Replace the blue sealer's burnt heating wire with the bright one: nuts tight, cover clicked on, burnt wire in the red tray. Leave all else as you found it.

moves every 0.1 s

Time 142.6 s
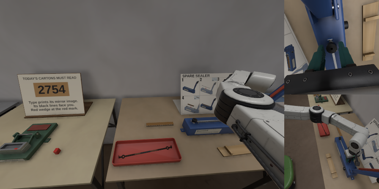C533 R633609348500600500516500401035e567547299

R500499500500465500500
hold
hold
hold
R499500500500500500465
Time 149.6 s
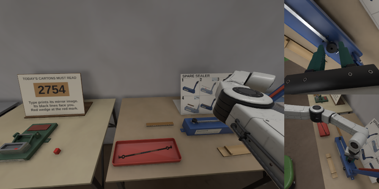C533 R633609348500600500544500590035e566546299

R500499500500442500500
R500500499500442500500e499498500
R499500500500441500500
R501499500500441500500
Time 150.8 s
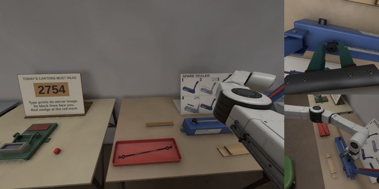C533 R633609348500600500415500448035e566547299

R500500500500441500500
R500500499500441500500e499499500
R499500500500442500500
R500499500500442500500
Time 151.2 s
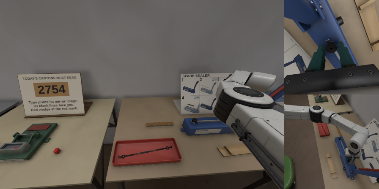C533 R633609348500600500484500401035e566546299

R500499500500445500500
R500500500500465500500
hold
R500500499500498500500
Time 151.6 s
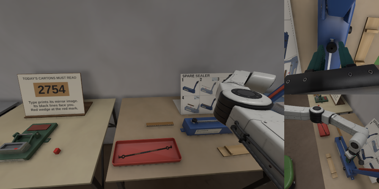C533 R633609348500600500536500407035e566548299

hold
R500499500
R500499500500501500465
hold
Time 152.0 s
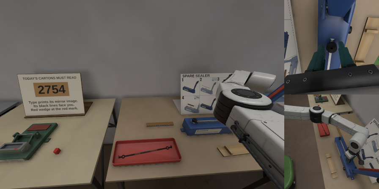C533 R633609348500600500536500407035e566548299

R500500500500500500500
hold
hold
hold
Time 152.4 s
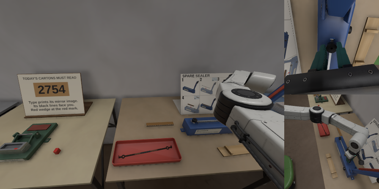C533 R633609348500600500536500407026e566548299

R500499500500504500500
R500499500500524500500e500497500
R500499500500545500500
R500499500500556500500
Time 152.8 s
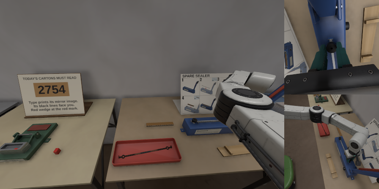C533 R633609348500600500503500400025e566547299

R500499500500558500500e500498500
R500499500500559500500
R500499500500559500500
R500499500500559500500e500498500
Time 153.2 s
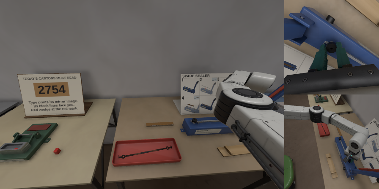C533 R633609348500600500426500433025e567547299

R500499500500558500500
R500499500500558500500
R500499500500556500500e499497500
R500499499500543500500
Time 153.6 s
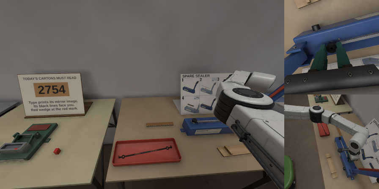C533 R633609348500600500401500511025e567546299

R500499500500528500500
R500499499500521500500
R500499500500520500500
R500499500500520500500
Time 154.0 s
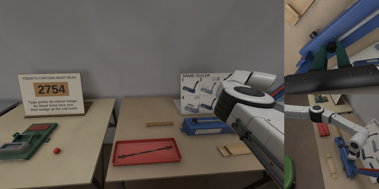C533 R633609348500600500411500546025e566546299

R500499500500519500500
R500499500500519500500
R500499499500519500500
R500499499500519500500
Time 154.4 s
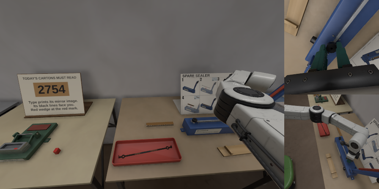C533 R633609348500600500428500569025e566546299

R500499500500519500500e500496500
R500499500500519500500
R500499500500522500500
R500499500500535500500
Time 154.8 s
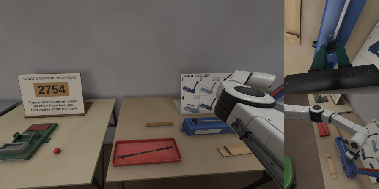C533 R633609348500600500452500587025e566546299

R500499500500550500500
R500499500500557500500e500498500
R500499500500558500500
R500499500500558500500
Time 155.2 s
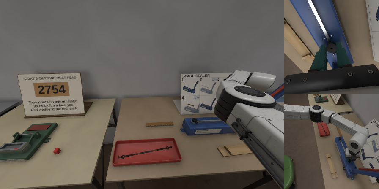C533 R633609348500600500527500596025e567546299

R500499500500559500500e500498500
R500499500500559500500
R500499500500559500500
R500499500500558500500
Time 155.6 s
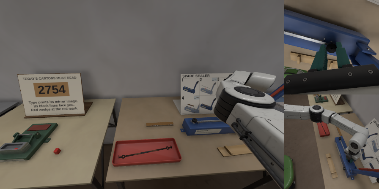C533 R633609348500600500591500542025e566546299

R500499500500558500500e500498500
R500499500500559500500
R500499500500555500500
R500499500500535500500
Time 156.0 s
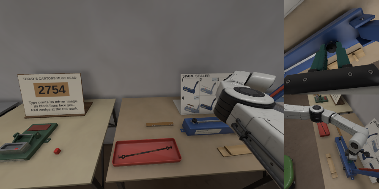C533 R633609348500600500592500460025e566546299

hold
R500499500500502500500
hold
R500499500500500500510
R500499500500500500509
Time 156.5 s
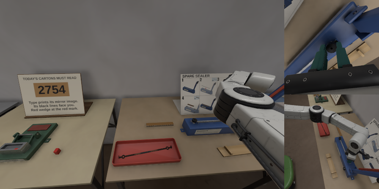C533 R633609348500600500587500450025e566547299

hold
hold
R500499499500496500500
R500500500500477500500e499496500
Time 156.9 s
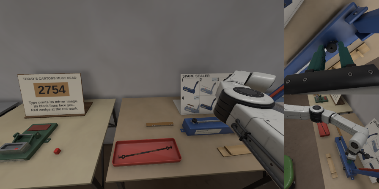C533 R633609347500600500589500455034e566546299

R500500500500457500500
R500500500500447500500
R500500499500445500500
R500500500500444500500e500500500
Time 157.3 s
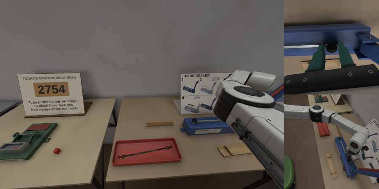C533 R633609348500600500595500530034e566546299

R500499500500444500500
R500499500500444500500
R500500499500445500500e502499501
R500500500500445500500
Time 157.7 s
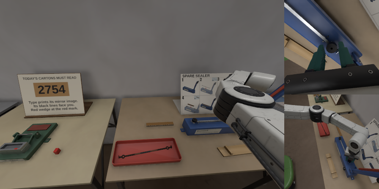C533 R633609348500600500543500590034e566546299

R500499500500444500500
R500500499500444500500
R500499499500445500500e501497501
R500500500500445500500
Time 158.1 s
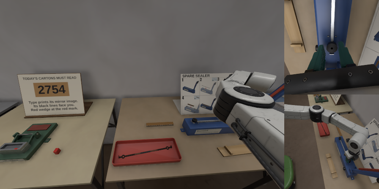C533 R633609348500600501464500593034e566546299

R500499500500444500500
R500500499499444500500
R500500500500445500500e501499500
R500500500500445500500
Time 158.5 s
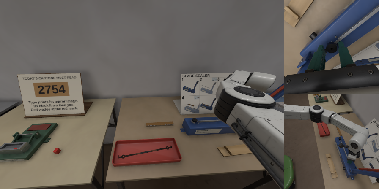C533 R633609348500600500407500537034e566546299

R500499500500444500500
R499500500500444500500
R500499500500444500500e498499499
R500499500500445500500
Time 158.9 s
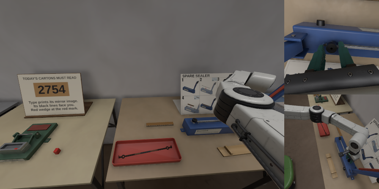C533 R633609348500600500410500457034e566547299

R500499500500445500500
R500500499500444500500e499500500
R500500500500448500500
R500500500500467500500
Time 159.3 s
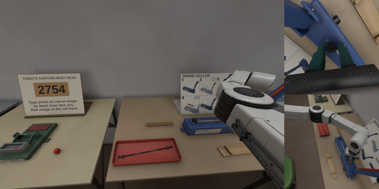C533 R633609348500600500464500407034e567547299

hold
R500499500
hold
R500499500500500500466
R500500500
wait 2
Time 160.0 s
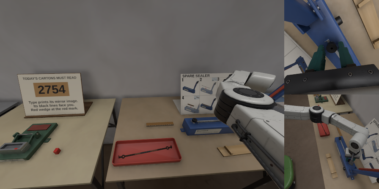C533 R633609348500600500468500405034e567547299

hold
R500500500
R500500500501503500500
R500500500501521500500
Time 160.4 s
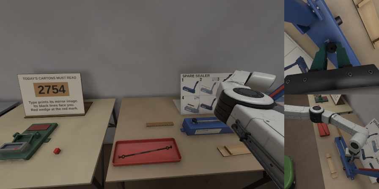C533 R633609348500600500467500406026e567547299

R500500500500541500500
R500500500500551500500e500499500
R500500500500553500500
R500500500500553500500
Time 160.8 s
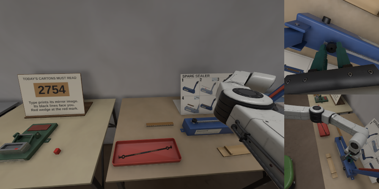C533 R633609348500600500415500447026e567547299

R500500500500552500500e499498500
R500500500500552500500
R500500500500550500500
R500500500500538500500
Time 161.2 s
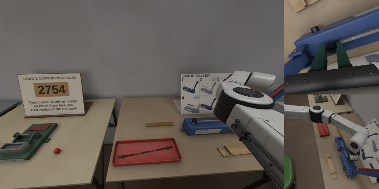C533 R633609348500600500402500520026e566547299

R500500500500526500500
R500500500500519500500
R500500500500517500500e500498500
R500500500500517500500
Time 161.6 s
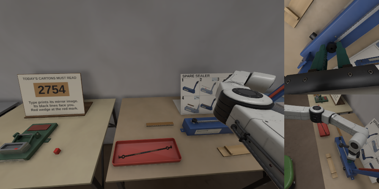C533 R633609348500600500414500551026e566547299

R500500500500520500500
R500500500500532500500
R500500500500542500500e500498500
R500500500500536500500
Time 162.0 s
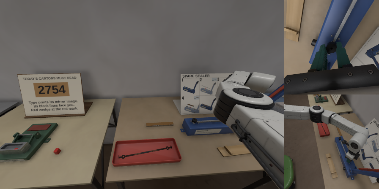C533 R633609348500600500444500583026e566547299

R500500500500525500500
R500500500500519500500
R500500500500517500500
R500500500500517500500
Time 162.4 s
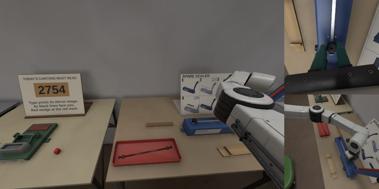C533 R633610348500600500474500596026e566547299

R500500500500518500500
R500500500500521500500
R500500500500525500500
R500500500500527500500e499497500
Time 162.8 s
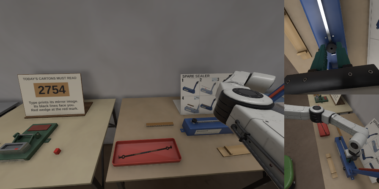C533 R633610348500600500505500600026e566547299

R500500500500527500500
R500500500500527500500
R500500500500526500500
R500500500500520500500
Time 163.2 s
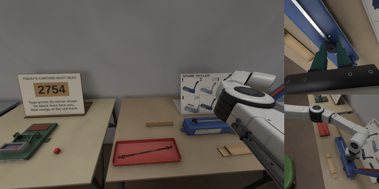C533 R633609348500600500542500591026e566546299

R500500500500513500500
R500500500500499500500
hold
hold
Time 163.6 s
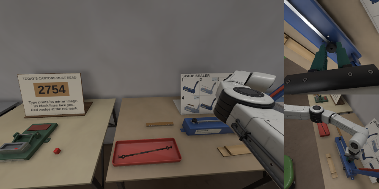C533 R633609348500600500548500588026e566546299

hold
hold
R500500500500500500516
hold
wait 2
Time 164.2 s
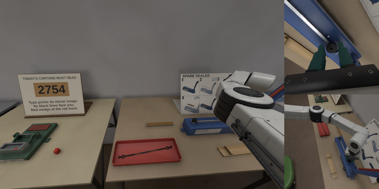C533 R633609348500600500548500588037e566546299

hold
hold
hold
R498492500500498501500
R494482500500494502500
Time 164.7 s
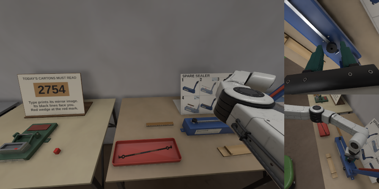C533 R633608348499600500547500588042e566546299

R480482500499483504500
R464491500499469508500
R455498501499460510500e481495503
R453499501498458511500e483495502
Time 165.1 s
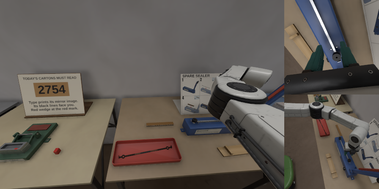C533 R620604348490599497509504600042e560543300

R452499501498457512500e484496501
R453499500498457512500e485498501
R454499499497457511500
R454499499497458510500
